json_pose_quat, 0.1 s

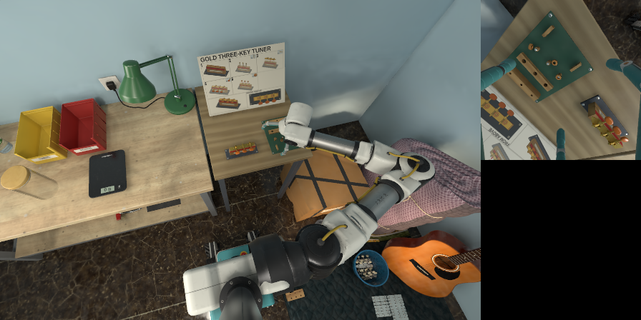R 527 -333 106, 29 -1 -96, -35 93 -11, 155, tips 0 -84 200, 73 42 200, -73 42 200. Base. Camera 40 -25 1052, 40 -10 -91, -24 -97 0
{"arm": {"position": [0.527, -0.333, 0.106], "rotation": [0.143, -0.182, 0.972, -0.031], "gripper": 0.155, "thumb": [0.000, -0.084, 0.200], "index": [0.073, 0.042, 0.200], "middle": [-0.073, 0.042, 0.200]}, "base": [0.000, 0.000, 0.000]}

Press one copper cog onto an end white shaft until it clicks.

{"arm": {"position": [0.533, -0.333, 0.094], "rotation": [0.117, -0.153, 0.981, -0.028], "gripper": 0.138, "thumb": [0.000, -0.073, 0.200], "index": [0.064, 0.037, 0.200], "middle": [-0.064, 0.037, 0.200]}}
